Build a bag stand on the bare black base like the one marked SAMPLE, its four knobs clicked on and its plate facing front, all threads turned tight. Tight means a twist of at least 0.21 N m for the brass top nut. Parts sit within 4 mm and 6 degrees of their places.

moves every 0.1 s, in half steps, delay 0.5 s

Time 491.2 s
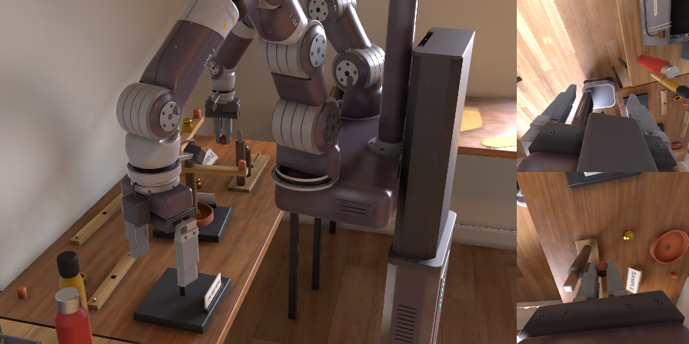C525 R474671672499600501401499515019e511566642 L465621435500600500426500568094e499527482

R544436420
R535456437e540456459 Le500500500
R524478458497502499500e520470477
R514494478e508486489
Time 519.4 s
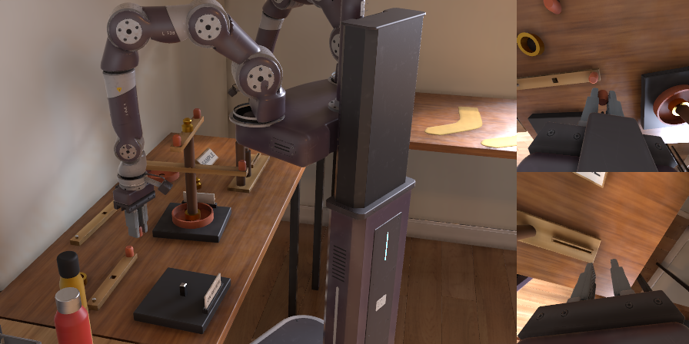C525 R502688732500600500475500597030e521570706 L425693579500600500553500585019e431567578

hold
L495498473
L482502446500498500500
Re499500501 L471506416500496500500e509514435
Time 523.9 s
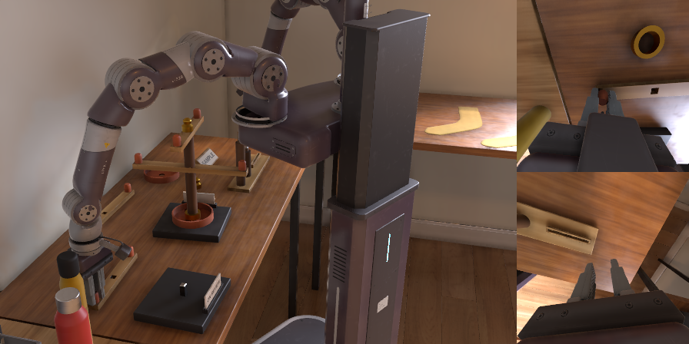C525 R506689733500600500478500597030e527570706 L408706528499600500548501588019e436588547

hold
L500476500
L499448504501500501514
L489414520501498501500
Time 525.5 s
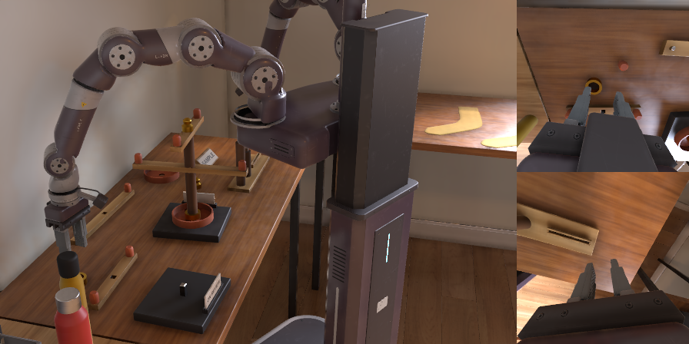C525 R506688732500600500478500597030e527570706 L390694559501600499542500591044e427578570

hold
hold
hold
hold
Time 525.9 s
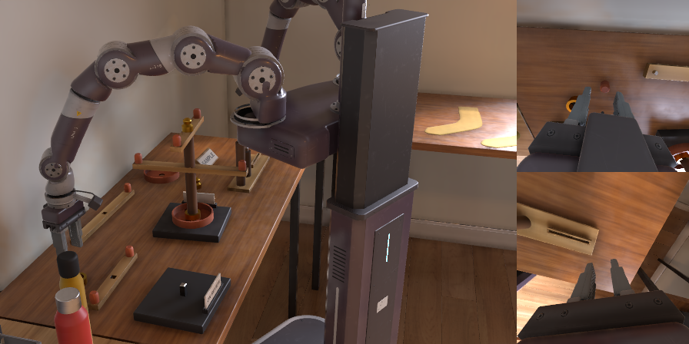C525 R506688732500600500478500597030e527569706 L384700569501600500539500592044e424586576

L502510504
L500524506
L500532506
L500530503
L503522500
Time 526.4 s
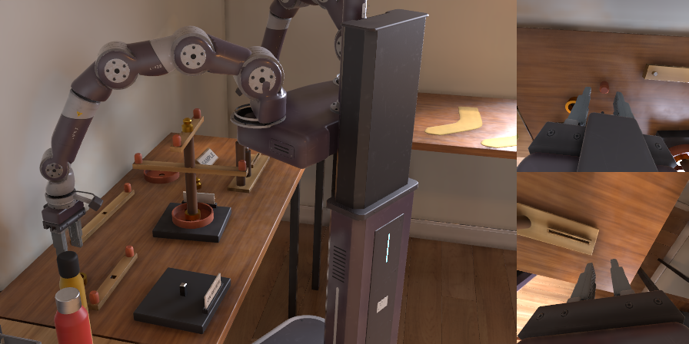C525 R506688732500600500478500597030e527569706 L384701569500600500539500592044e424586576

L503512500
L503506500
L501502501
hold
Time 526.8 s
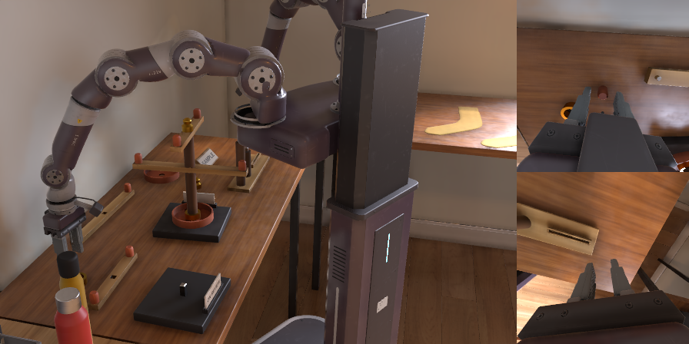C525 R506688732500600500478500597030e527569706 L384706570500600500539500592044e423591576

L503498500
L503498500500500500460
L503498500500500500460
L501498499500500500477
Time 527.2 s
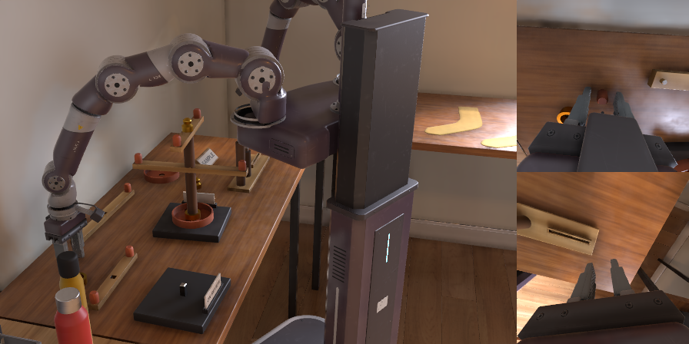C525 R506688732500600500478500597030e527569706 L384709570500600500539500592044e423594576

hold
L503498500
hold
hold
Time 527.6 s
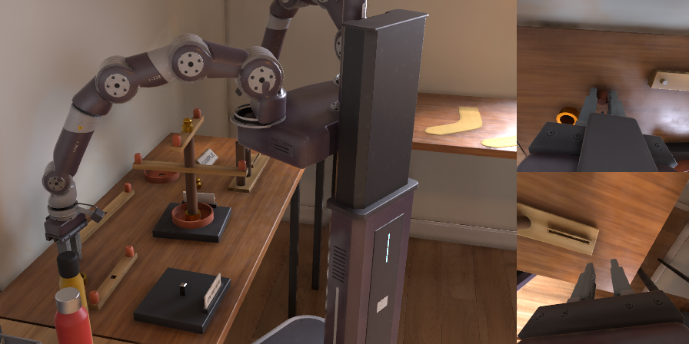C525 R506688732500600500478500597030e527569706 L384709570500600500539500592019e423595576

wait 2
L499476510500498500500
L497456524500496500500
L489450553500494500500
L483460580500490500500
L481474589500490500500
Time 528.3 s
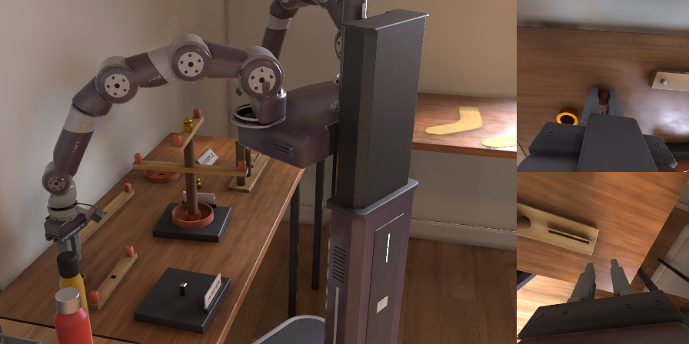C525 R506688732500600500478500597030e527569706 L384709570500600500539500592019e423595576

L482486581500492500500
L487500561501494501500
L493506540501494501500
L498506520
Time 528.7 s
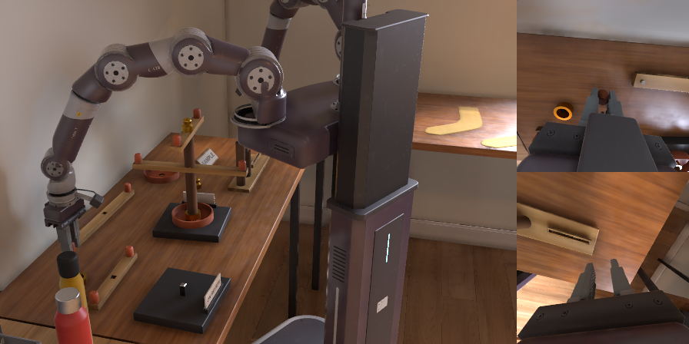C525 R506688732500600500478500597030e527569706 L382702578500600500536500593019e423589580

L500500506
hold
hold
hold
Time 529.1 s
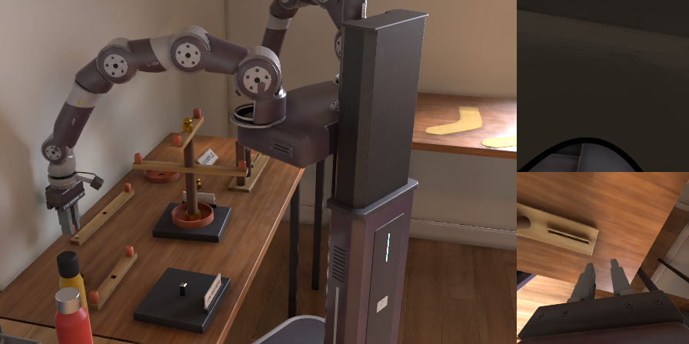C525 R506688732500600500478500597030e527569706 L379700593500600500531500595019e422588591

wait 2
L504498501
L508502500
L513504501
L513504501
L513502501
L510504501
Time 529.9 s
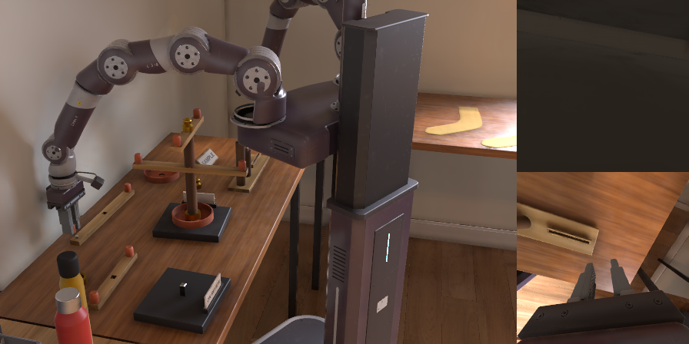C525 R506688732500600500478500597030e527569706 L378701594500600500530500596019e422589592

L506504500501500501500
L503506500
L503506500
L503508500
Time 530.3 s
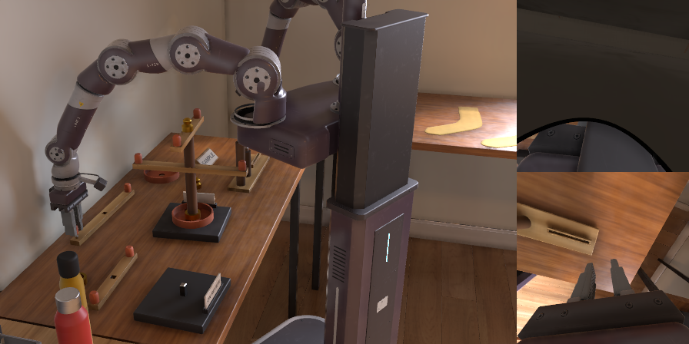C525 R506688732500600500478500597030e527569706 L380702595500600500530500596019e422589593

L503510500
L503510500
L503510500
L503512500
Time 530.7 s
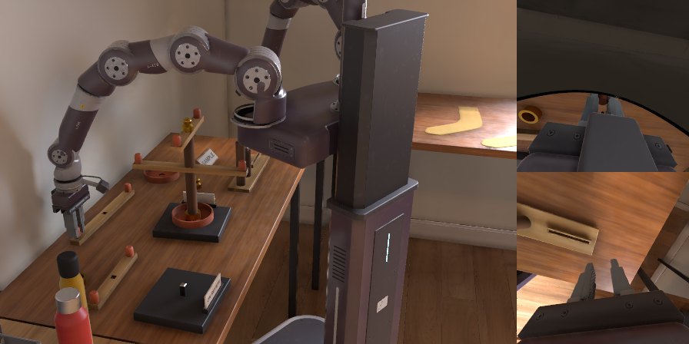C525 R506688732500600500478500597030e527569706 L381704595500600501529500596019e422590592

L503516500
L503520500
L503520500
hold
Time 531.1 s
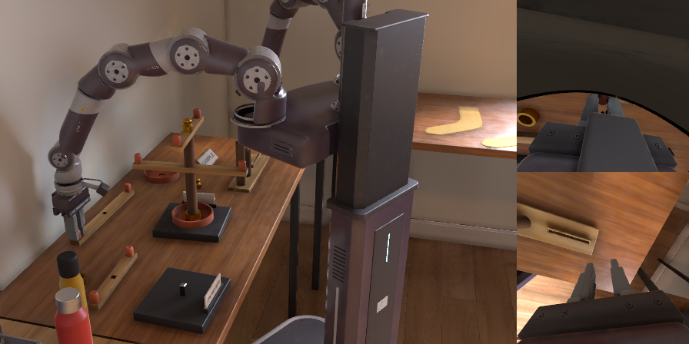C525 R506688732500600500478500597030e527569706 L381705595499600501530500596019e422592592

hold
L503510500
L503500500501500499511
L503498500
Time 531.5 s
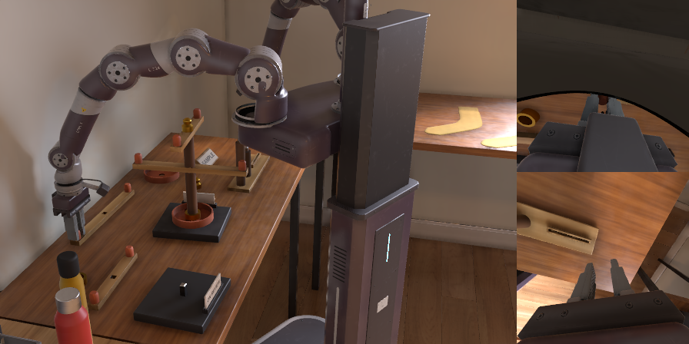C525 R507688732500600500478500597030e527570706 L381706595499600500530500596019e422593592

L503496500500500500500
hold
hold
hold
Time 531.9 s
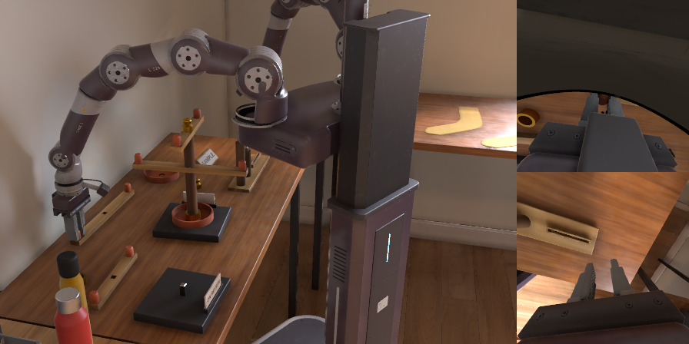C525 R506689732500600500478500597030e527570706 L381706595499600500530500596019e422593592

hold
hold
hold
L503476500
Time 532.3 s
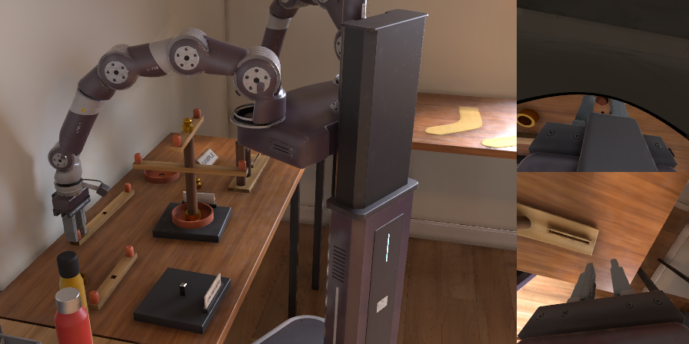C525 R506688732500600500478500597030e527569706 L381706595500600501530500596030e422592592

L503450503
L506412511500494500500
L515390525500490500500
L528392553500486500500
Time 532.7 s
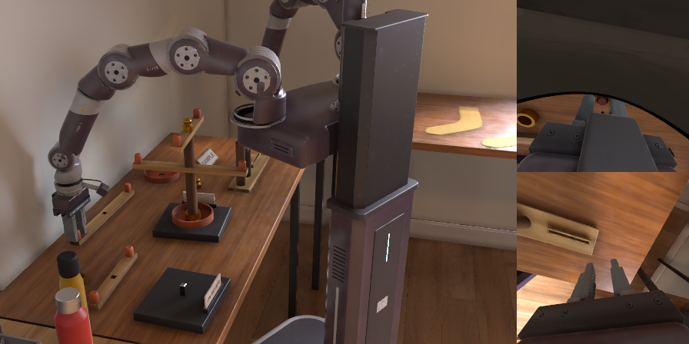C525 R506688732500600500478500597030e527569706 L381706595500600501530500596030e422592592

L543416580499486499500
L554452604500486497500
L557488615500484497500
L560514618501484499500
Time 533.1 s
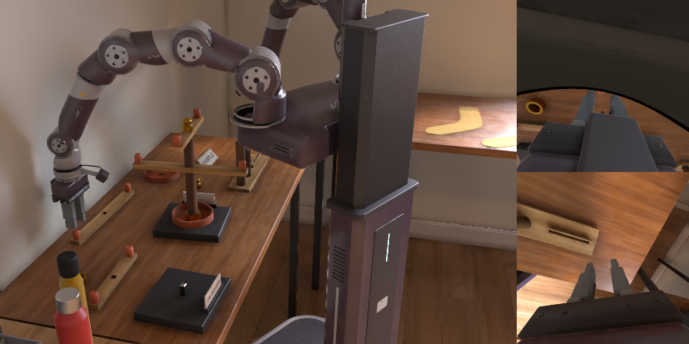C525 R506688732500600500478500597030e527569706 L381694596499600501527500596030e423583593

L561526619501486499500
L560532618501486499500
L560534618501486499500
L560534618503486500500
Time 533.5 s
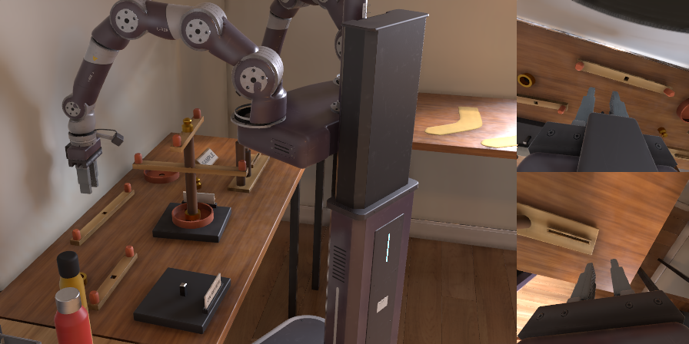C525 R506688732500600500478500597030e527569706 L390679613499600500518500598030e430566603

L560534618503484500500
L558536617503484500500
L560538615501486499500
L555538605503486500500
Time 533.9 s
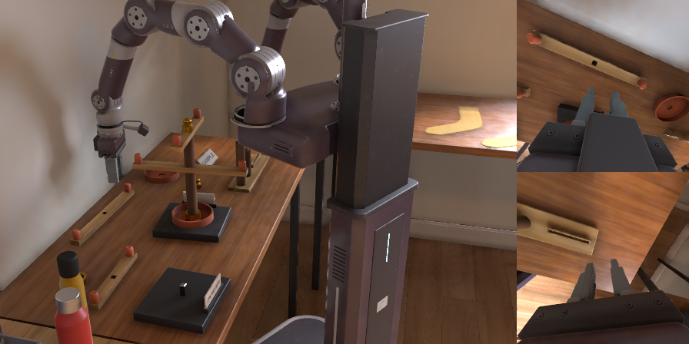C525 R506688732500600500478500597030e527569706 L402685638500600499507501600030e434568619

L548538593501488501500
L535534568503490500500
L523530543503494500500
L511518521
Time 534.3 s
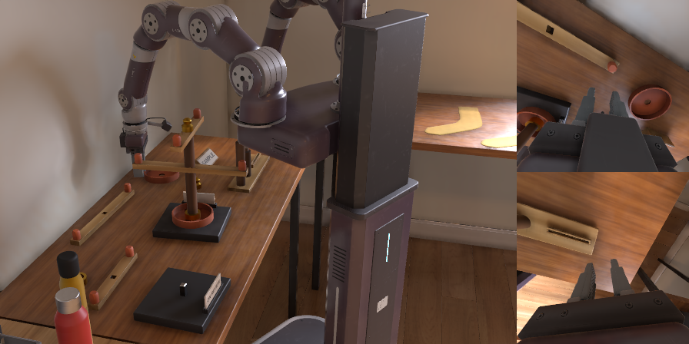C525 R506688733500600500478500597030e527569706 L414692662500600499496501600030e441575636

hold
hold
L501498499
hold
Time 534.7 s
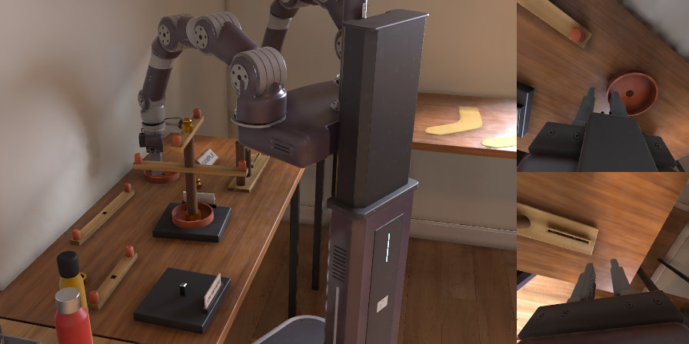C525 R506689733500600500478500597030e527569706 L422700679500600500488500599030e448585647

hold
hold
hold
hold
hold
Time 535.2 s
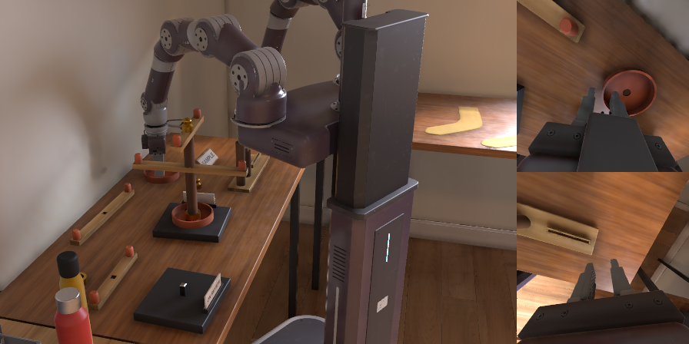C525 R506688733500600500478500597030e527569706 L423701680500600500488500599030e449588649

L500498497
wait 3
L503510500
L504522501
L504528501
L503526500
L501518499
L501510499
L501506499
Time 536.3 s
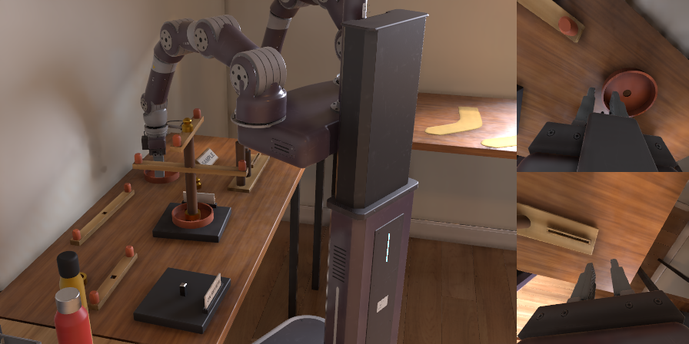C525 R506688733500600500478500597030e527569706 L423703680500600500488500599030e449588649

hold
hold
L500498500500500500470
hold
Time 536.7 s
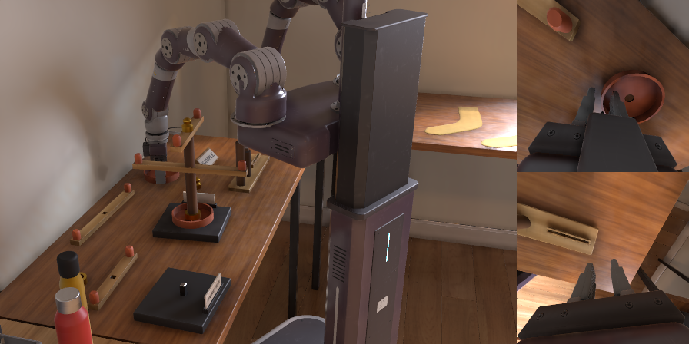C525 R506688733500600500478500597030e527569706 L423708681500600500488500599030e449594649

hold
hold
hold
hold
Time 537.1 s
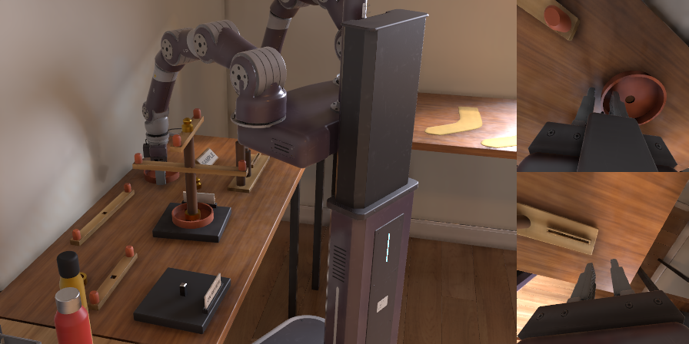C525 R506688733500600500478500597030e527569706 L423709681500600500488500599030e449595649

L495474479500502500500
L487452458500504500500
L473440426500508500500
L462442397500510500500
L456444383
L451446379497498500500
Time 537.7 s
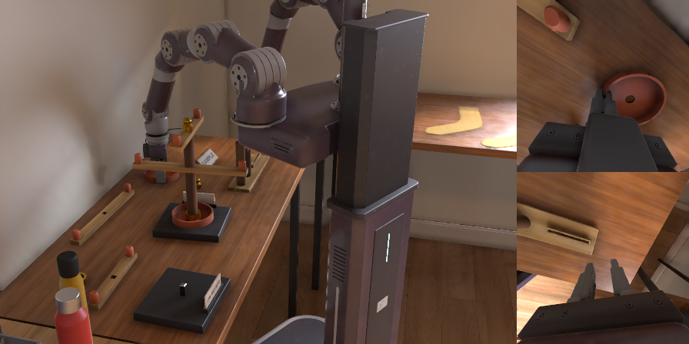C525 R506688733500600500478500597030e527569706 L423709681500600500488500599005e449595649

L449450379497486500500
L447456380497474500500
L450460377499466499500
L457462376499466499500
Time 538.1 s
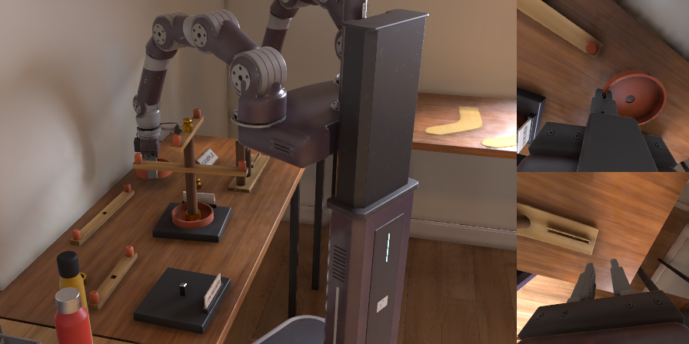C525 R506689733500600500478500597030e527569706 L418698668500600501493499600005e445582642

L475466371499472501500
L500472367499482501500
L527486367497496500500e494468421
L547500372497506500500
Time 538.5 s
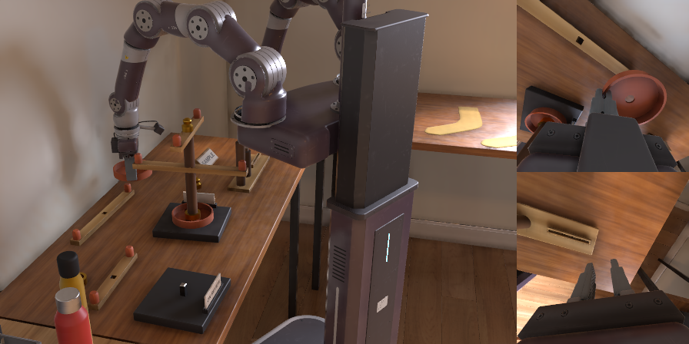C525 R506688733500600500478500597030e527569706 L407688643500600501484499599005e437570625

L557514376497514500500
L564524377499516499500
L567522380499512499500
L572518381499508501500
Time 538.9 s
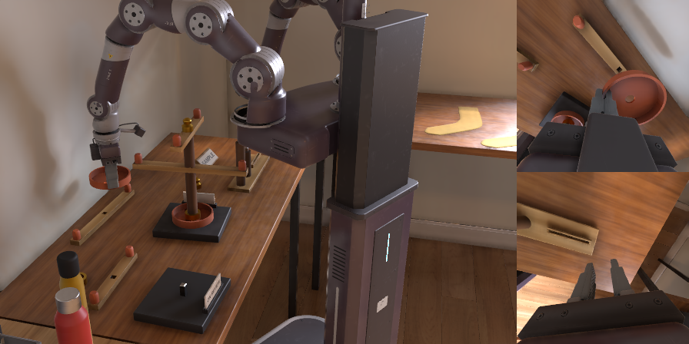C525 R506688732500600500478500597030e527569706 L402682617499600501465499594005e434563608

L575516384
L577514384499502499500
L579510385499500499500e541508399
L580508384500498500500
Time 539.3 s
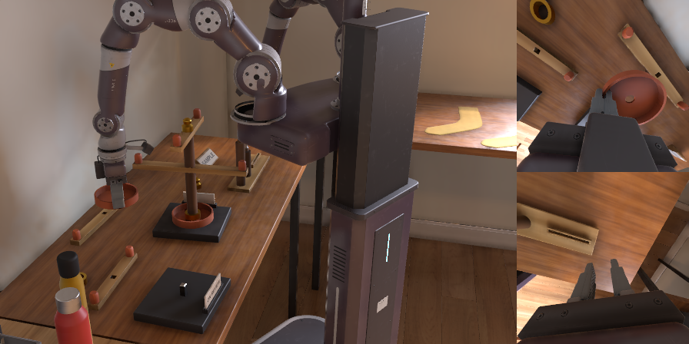C525 R506689732500600500478500597030e527569707 L412684592500600501473499596005e434561591

L579504385500496500500
L576502385500494500500
L577504384500494500500
L576502385500494500500
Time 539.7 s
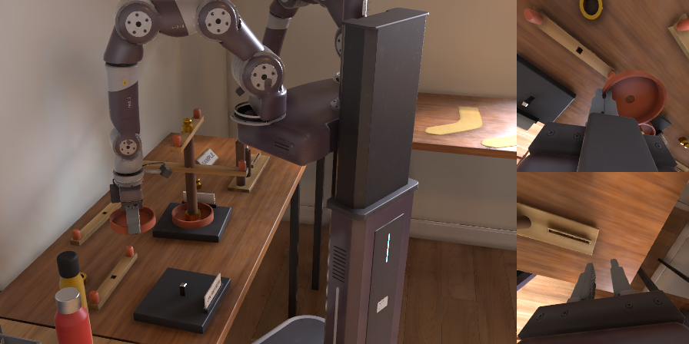C525 R506688732500600500478500597030e527569707 L426688568500600500476500597005e438562571

L572502392499496499500
L563504403499498499500
L547510429499506499500
L532516456500512500500
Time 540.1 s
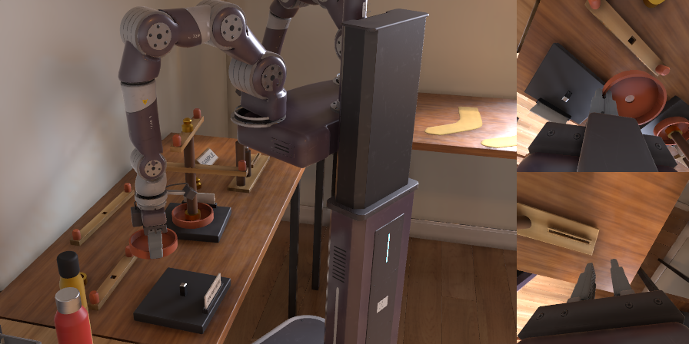C525 R506688732500600500478500597030e527569706 L443690545499600500474499597005e448563548

L516510477500512500500
Le509506505
L501498499e505502515
Le505502515
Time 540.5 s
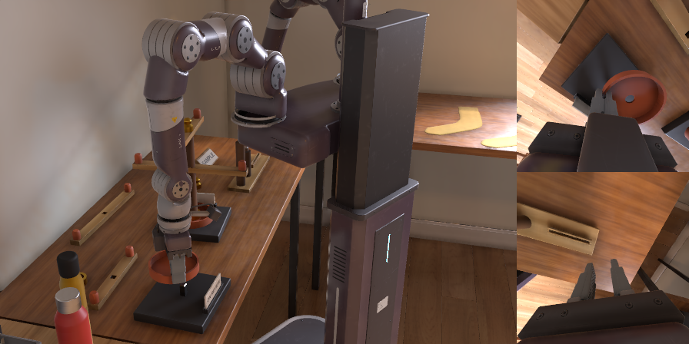C525 R506688732500600500478500597030e527570707 L457692524499600500471499596005e462565530

hold
hold
hold
hold
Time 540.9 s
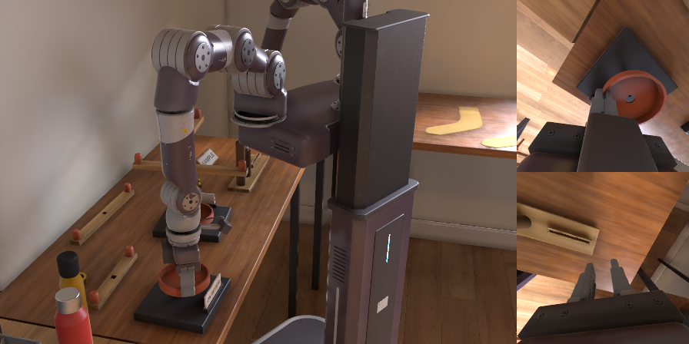C525 R506688732500600500478500597030e527569707 L461694518500600500478500597005e465567525

hold
hold
hold
L503498503
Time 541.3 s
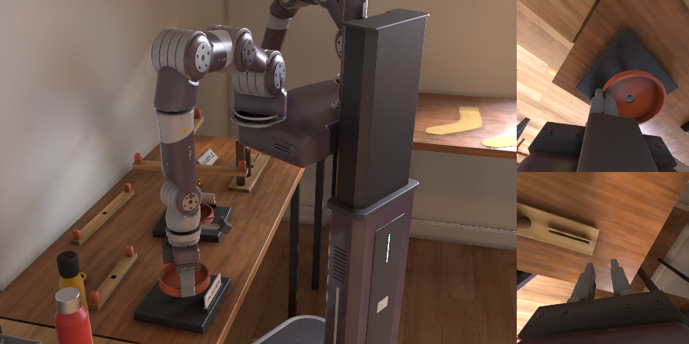C525 R506688732500600500478500597030e527569707 L461694518500600500478499597005e465568525

L502498504
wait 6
L501500501
L497504503
L496506504
L497506503
L499506501
L501506501
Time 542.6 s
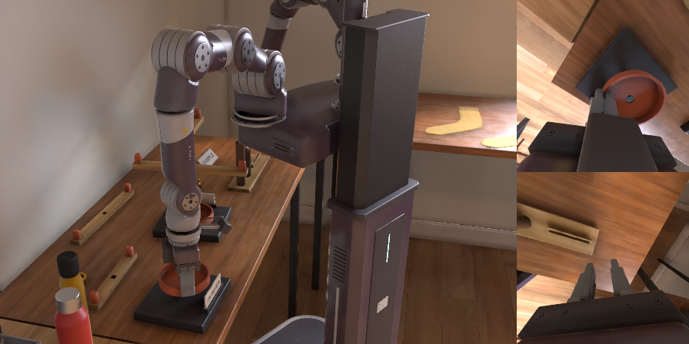C525 R506688732500600500478500597030e527569707 L461694518500600501478499597005e465568525

L501508501
L501508501
L501510501
L503508500
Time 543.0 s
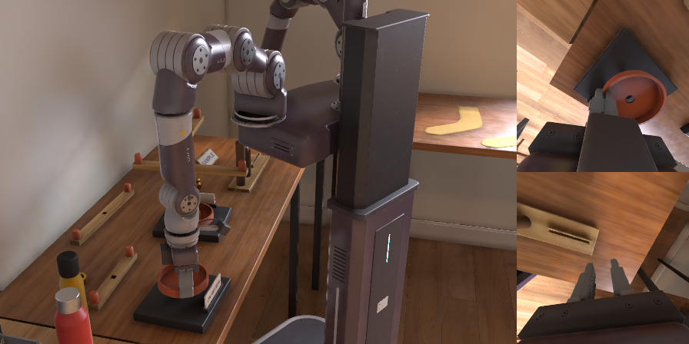C525 R506688732500600500478500597030e527569707 L460695519500600501478499597005e465569525

L501510501
L501510501
L501510501
L501508501
